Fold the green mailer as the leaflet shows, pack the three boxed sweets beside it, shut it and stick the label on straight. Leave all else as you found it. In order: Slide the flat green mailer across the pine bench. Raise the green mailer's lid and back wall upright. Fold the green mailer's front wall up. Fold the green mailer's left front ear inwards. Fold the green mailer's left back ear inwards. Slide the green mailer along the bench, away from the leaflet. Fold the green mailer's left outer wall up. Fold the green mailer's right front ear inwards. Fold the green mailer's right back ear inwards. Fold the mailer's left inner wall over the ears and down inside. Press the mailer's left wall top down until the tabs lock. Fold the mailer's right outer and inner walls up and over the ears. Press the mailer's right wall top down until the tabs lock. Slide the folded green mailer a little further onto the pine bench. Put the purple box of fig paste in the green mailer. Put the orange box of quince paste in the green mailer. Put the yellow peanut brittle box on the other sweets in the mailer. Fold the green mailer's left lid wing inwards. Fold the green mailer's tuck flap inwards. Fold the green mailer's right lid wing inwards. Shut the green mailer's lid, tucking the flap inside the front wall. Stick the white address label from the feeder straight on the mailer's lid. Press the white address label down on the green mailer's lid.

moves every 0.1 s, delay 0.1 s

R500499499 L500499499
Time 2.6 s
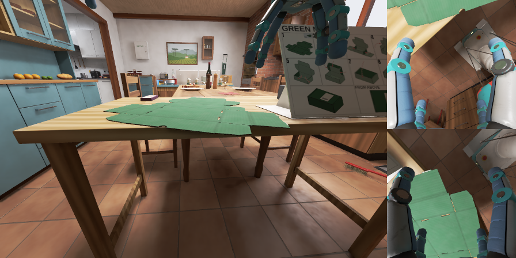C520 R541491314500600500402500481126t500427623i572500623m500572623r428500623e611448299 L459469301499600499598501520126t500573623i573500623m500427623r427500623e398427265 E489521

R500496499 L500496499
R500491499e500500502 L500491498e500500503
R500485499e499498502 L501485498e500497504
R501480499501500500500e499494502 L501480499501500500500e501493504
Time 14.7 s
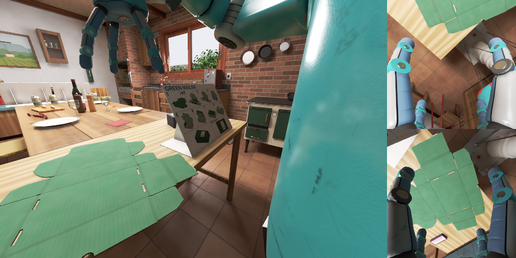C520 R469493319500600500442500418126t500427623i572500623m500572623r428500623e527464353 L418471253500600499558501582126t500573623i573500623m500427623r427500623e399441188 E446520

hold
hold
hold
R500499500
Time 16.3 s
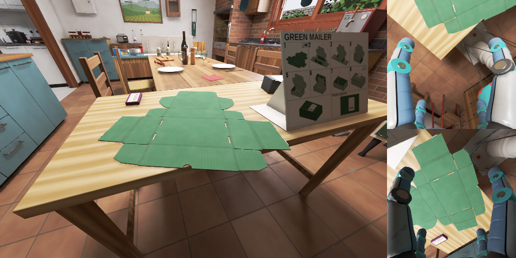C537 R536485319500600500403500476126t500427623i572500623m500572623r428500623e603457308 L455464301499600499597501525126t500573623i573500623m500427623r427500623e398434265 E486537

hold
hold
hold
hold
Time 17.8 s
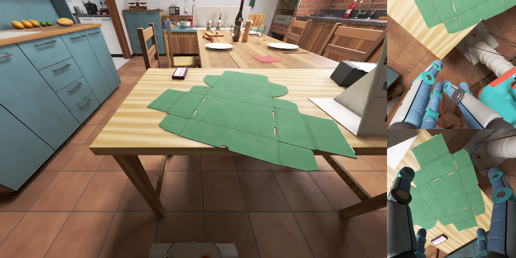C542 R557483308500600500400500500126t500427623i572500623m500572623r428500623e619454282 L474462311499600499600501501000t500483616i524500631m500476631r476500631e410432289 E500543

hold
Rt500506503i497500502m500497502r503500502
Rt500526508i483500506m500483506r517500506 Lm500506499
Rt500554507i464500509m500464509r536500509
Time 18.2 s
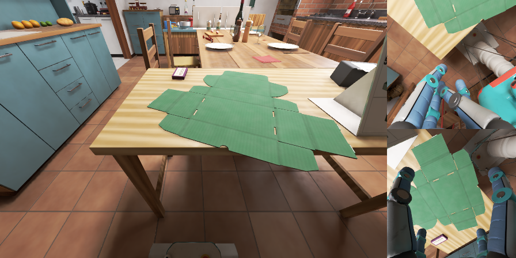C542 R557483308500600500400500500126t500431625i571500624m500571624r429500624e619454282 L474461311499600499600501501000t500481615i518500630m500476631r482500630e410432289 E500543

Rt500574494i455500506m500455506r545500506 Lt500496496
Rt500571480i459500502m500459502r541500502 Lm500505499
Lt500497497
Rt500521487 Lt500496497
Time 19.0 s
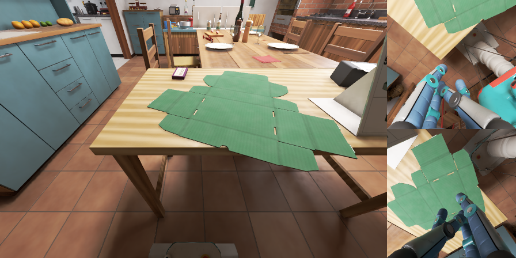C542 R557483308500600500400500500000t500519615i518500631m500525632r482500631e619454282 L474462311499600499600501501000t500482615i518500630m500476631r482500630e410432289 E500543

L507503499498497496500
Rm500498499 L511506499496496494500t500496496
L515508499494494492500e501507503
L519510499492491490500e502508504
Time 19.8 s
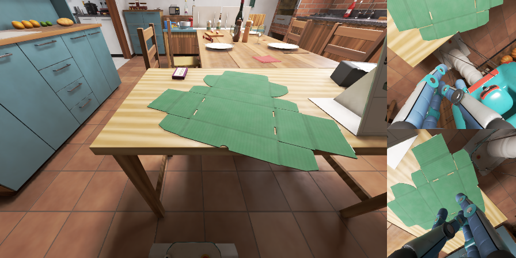C542 R557483308500600500400500500000t500519614i518500631m500524631r482500631e619454282 L487469311524596484595480522000t500482614i518500630m500477631r482500630e411439292 E500543

L536510503481479483500m500504499e503523507
L538509506478477482500m500505499e502525506
L538508511475474482500e504525506
L538507516472472482500t500496496e504526505
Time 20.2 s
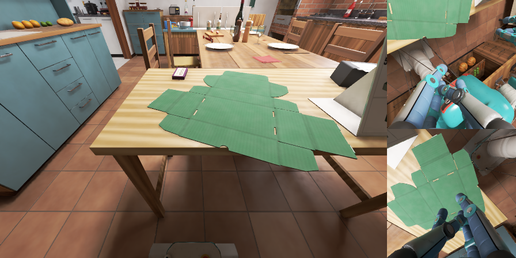C542 R557483308500600500400500500000t500520614i518500631m500524631r482500631e619455282 L506475313558576470572470562000t500482614i518500630m500477631r482500630e414451296 E500543

L536507522469470483500t500496497e504529504
L532507529467468483500t500496496e505533504
L527510537464466483500t500496497e505533503
L522514544462465483500t500496496e505532501
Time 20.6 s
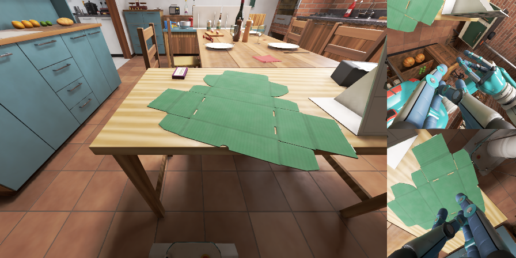C542 R557483308500600500400500500000t500520614i518500631m500524631r482500631e619454282 L522478325587542476528496596000t500482614i518500630m500477631r482500630e416464298 E500543

L515520549460464484500t500497497
L507525553459464484500
L501527554460464482500t500496496
L496522552464465481500t500496497e507527496
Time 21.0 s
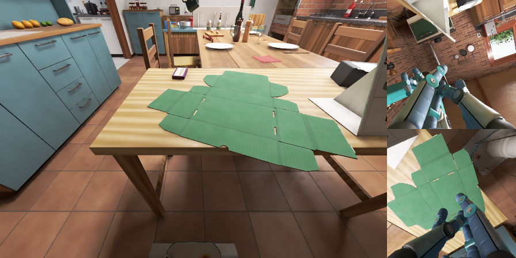C542 R557483308500600500400500500000t500520614i518500631m500524631r482500631e619454282 L528487348598514512483553583000t500482614i518500630m500477631r482500630e419479297 E500543

L493514545470468483500t500496496e508517498
L494507536476473487500t500497497e509510499
L495504527480478491500t500496496e509506499
L496505520482481494500t500497497m500504499e509503500
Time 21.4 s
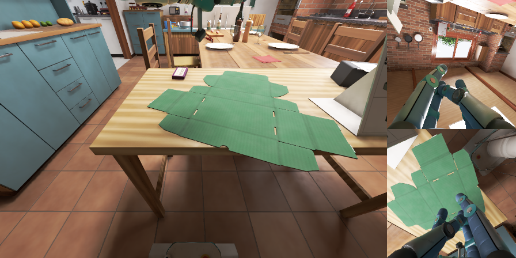C542 R557483308500600500400500500000t500520614i518500631m500524631r482500631e619454282 L525493368586505551471587541000t500482614i518500630m500477631r482500630e423484296 E500543

L497510514482484497500t500496496e509503500
L497515509481486499500t500497497e509503500
L498520503479489501500m500505499e508502500
Rt500503497 L497524499478491502500e506503499
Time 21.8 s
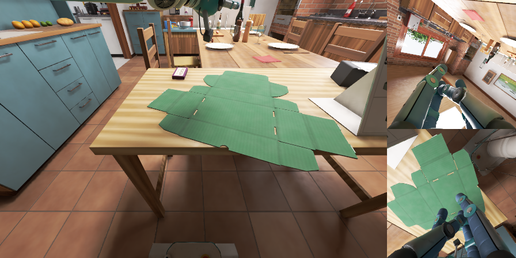C542 R557483308500600500400500500000t500520614i518500631m500524631r482500631e619454282 L523498374574516566469594511000t500482614i518500630m500478631r482500630e426485296 E500543

L493526498476491502500e505503499
L487528498474490500500e502504499
Rt500503498 L478531499471487498500e497505498
L469532500468484496500e494507498
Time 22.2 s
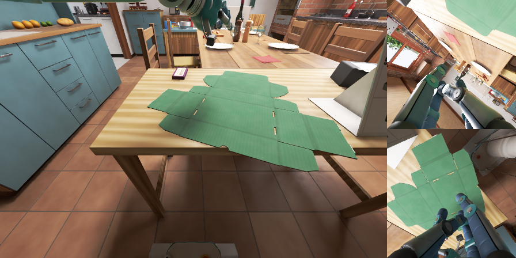C542 R557483308500600500400500500000t500519614i518500631m500524631r482500631e619454282 L520511374564541565469591472000t500482614i518500630m500478631r482500630e428486296 E500543

L463531500467482494500e490507497
L460530499468481492500
Rt500505496 L460527497470481492500
L464522496473482493500
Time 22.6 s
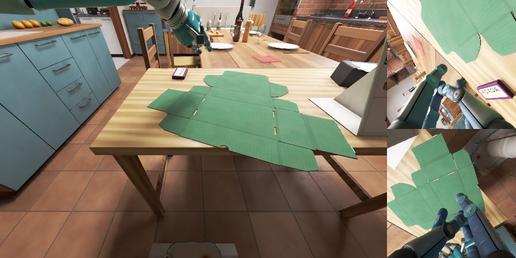C542 R557483308500600500400500500000t500520614i518500631m500524631r482500631e619454282 L504526374553566554491567427000t500482614i518500630m500478631r482500630e424490295 E500543

L470517495478484494500
L476513494482487495500
L483509495487491497500
L490505497492495498500
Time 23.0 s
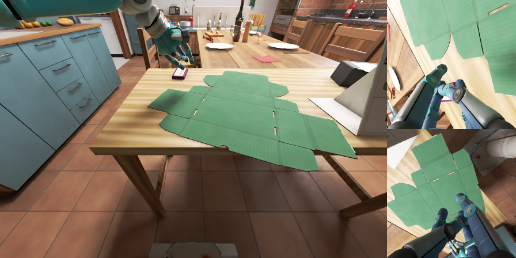C542 R557483308500600500400500500000t500521613i518500631m500524631r482500631e619454282 L490536371548577541517537409000t500482614i518500630m500478631r482500630e419492293 E500543

L496501498
L499499499499499500500
hold
Rt500503497 L500498499
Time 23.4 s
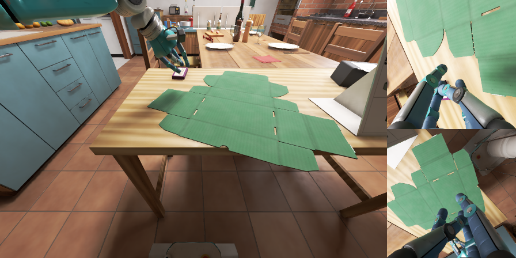C542 R557483308500600500400500500000t500521613i518500631m500524631r482500631e619454282 L487537371548579537523530407000t500482614i518500630m500478631r482500630e419493293 E500543

hold
R506510504502502500500e508499493 L502510503m500504499
R516528512505506501500t500501499e517504485 L505528510501500500500
R523538517506508502500e521513482 L506528509t500497497
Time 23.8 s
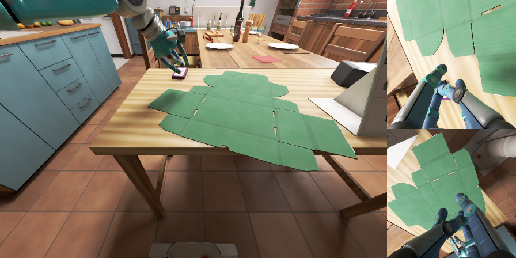C542 R559487310500600502400500502000t500520613i518500631m500524631r482500631e623455279 L488541372548579537522530407000t500482614i518500630m500478631r482500630e423495293 E500543

R524541518506509502500e519517483 L503512504m500505499
R523540518507509501500
R523540517507509501500
R524541518507509501500
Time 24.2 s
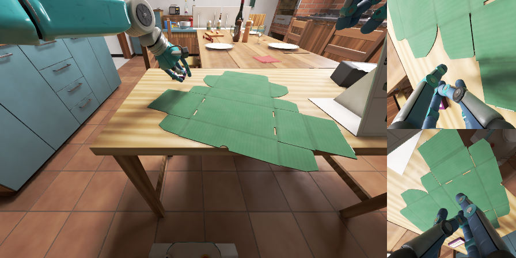C542 R568503318499599510401497514000t500519614i518500631m500524631r482500631e629461273 L489547374548579538522531407000t500482614i518500630m500478631r482500630e426496292 E500543

R524541518507509501500e510523487
R523540518507508502500
R523540518507508502500
R524541518507509501500
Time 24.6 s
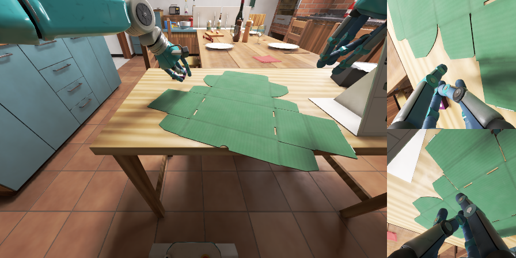C542 R579522326498598520404493526000t500519614i518500631m500524631r482500631e633470268 L489547374548579538522531408000t500483614i518500630m500478631r482500630e426496293 E500543

R523541518507509501500
R523540518507509501500
R523540518507509501500
R517529513505506501500
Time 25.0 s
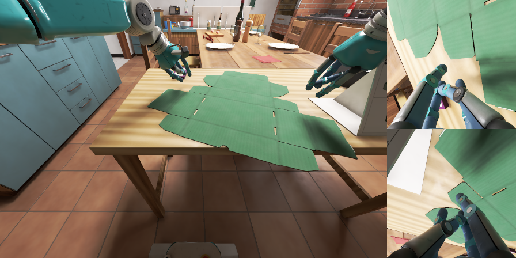C542 R590543336501595531409488539000t500519614i518500631m500524631r482500631e634481264 L489547374548579538522531408000t500483614i518500630m500478631r482500630e425495293 E500543

R507512505
R501501500501501500500
hold
R500498499
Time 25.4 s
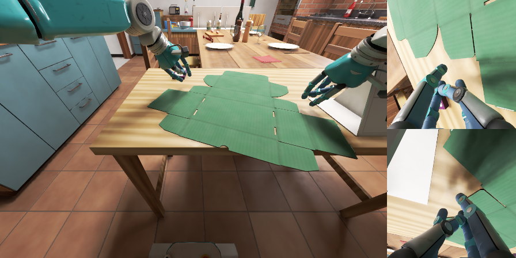C542 R594549339501594534411486543000t500519614i518500631m500524631r482500631e634483263 L489547374548579538522531408000t500483614i518500630m500478631r482500630e426496293 E500543

Lm500504499
hold
R500496499 L500497499
R500496499 Lm500505499
Lm500501500
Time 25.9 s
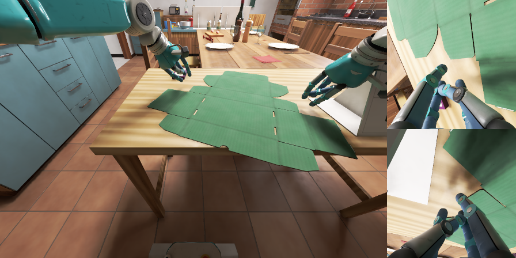C542 R594548339501594534411486543000t500519614i518500631m500524631r482500631e634483263 L489547374548579538522531408000t500482614i518500630m500478631r482500630e425495293 E500543

hold
Lt500497497
R500499499 L500499499
R500506498 L501507496t500497497
R500514497500499500500 L502516494m500503500
R500515497 L502516495
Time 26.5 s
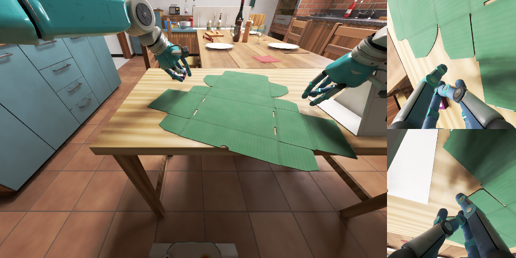C542 R594549339501594534411486543000t500519614i518500631m500524631r482500631e634483263 L489548373548579538522531408000t500482613i518500630m500477631r482500630e425496292 E500543

R500511498 L501512498m500505499
R500508499 L500508499m500503499
R500509499 L500506499
R495509498 L500505494m500503499
